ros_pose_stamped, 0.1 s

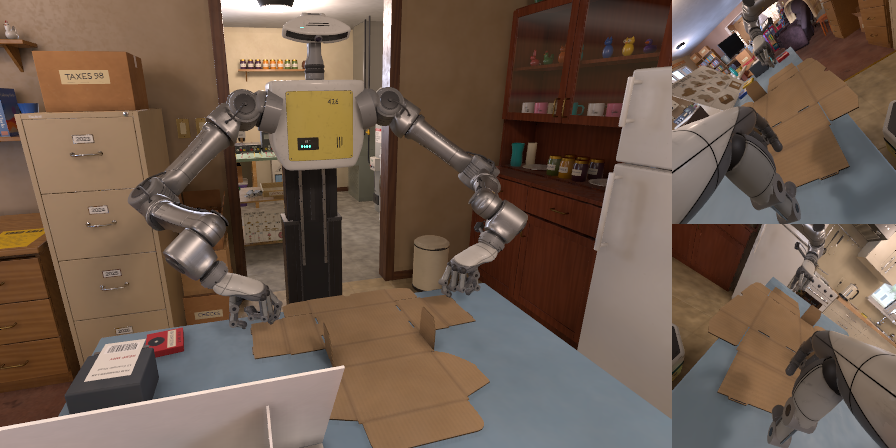R 573 -262 44, 2 10 -99, 17 98 11, 29, tips 15 20 122, 17 82 123, 7 47 80, -11 43 71. L 574 257 42, 2 -10 -99, -17 98 -10, 29, tips 15 -19 122, 17 -82 123, 6 -47 80, -11 -43 71. Base. Camera 1384 -277 542, -92 24 -31, 25 97 -2
right_pose: {position: {x: 0.5730, y: -0.2624, z: 0.0441}, orientation: {x: 0.088, y: 0.995, z: 0.052, w: 0.007}}
right_gripper: {position: 0.0289}
right_thumb: {thumb_x: 0.0146, thumb_y: 0.0196, thumb_z: 0.1218}
right_index: {index_x: 0.0165, index_y: 0.0822, index_z: 0.1231}
right_middle: {middle_x: 0.0070, middle_y: 0.0472, middle_z: 0.0800}
right_ring: {ring_x: -0.0108, ring_y: 0.0435, ring_z: 0.0714}
left_pose: {position: {x: 0.5739, y: 0.2569, z: 0.0425}, orientation: {x: -0.085, y: 0.995, z: -0.051, w: 0.005}}
left_gripper: {position: 0.0292}
left_thumb: {thumb_x: 0.0145, thumb_y: -0.0190, thumb_z: 0.1222}
left_index: {index_x: 0.0166, index_y: -0.0817, index_z: 0.1232}
left_middle: {middle_x: 0.0064, middle_y: -0.0471, middle_z: 0.0805}
left_ring: {ring_x: -0.0106, ring_y: -0.0435, ring_z: 0.0715}
base: {forward: 0.0000, left: 0.0000, turn_left: 0.000}

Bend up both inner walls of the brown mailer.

right_pose: {position: {x: 0.5728, y: -0.2614, z: 0.0282}, orientation: {x: 0.088, y: 0.995, z: 0.052, w: 0.006}}
right_gripper: {position: 0.0293}
right_thumb: {thumb_x: 0.0151, thumb_y: 0.0196, thumb_z: 0.1218}
right_index: {index_x: 0.0165, index_y: 0.0823, index_z: 0.1231}
right_middle: {middle_x: 0.0065, middle_y: 0.0472, middle_z: 0.0801}
right_ring: {ring_x: -0.0108, ring_y: 0.0435, ring_z: 0.0710}
left_pose: {position: {x: 0.5748, y: 0.2539, z: 0.0266}, orientation: {x: -0.085, y: 0.995, z: -0.051, w: 0.005}}
left_gripper: {position: 0.0290}
left_thumb: {thumb_x: 0.0150, thumb_y: -0.0192, thumb_z: 0.1222}
left_index: {index_x: 0.0165, index_y: -0.0822, index_z: 0.1228}
left_middle: {middle_x: 0.0069, middle_y: -0.0470, middle_z: 0.0805}
left_ring: {ring_x: -0.0106, ring_y: -0.0435, ring_z: 0.0711}
